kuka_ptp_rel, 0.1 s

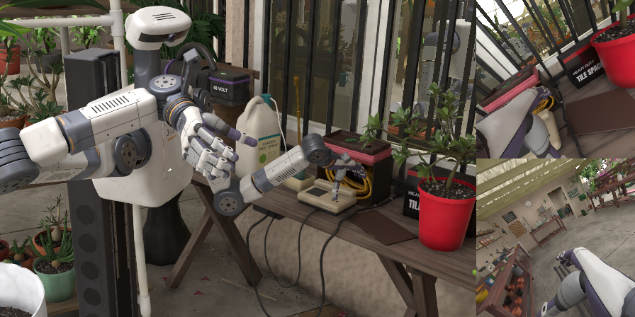R joints 11 105 26 138 -128 94 -27, 453 -406 547, 94 2 -35, 4 -100 7, 96, tips 15 -12 123, 21 106 124, 4 106 125, -13 107 122, -28 104 102. L joints 11 15 17 114 -19 -88 44, 507 487 123, 22 14 -97, -42 -88 -22, 96, tips 15 28 114, 21 -122 114, 4 -122 115, -13 -123 111, -28 -118 92. Torso joints 540. Base. Camera 783 -1313 897, -32 88 -35, 94 35 2

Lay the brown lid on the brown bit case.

R: PTP_REL {A1 -0.03, A2 0.10, A3 0.06, A4 -0.05, A5 0.08, A6 -0.03, A7 0.01}
L: PTP_REL {A1 2.83, A2 1.26, A3 -1.79, A4 -5.80, A5 1.89, A6 1.05, A7 -1.61}
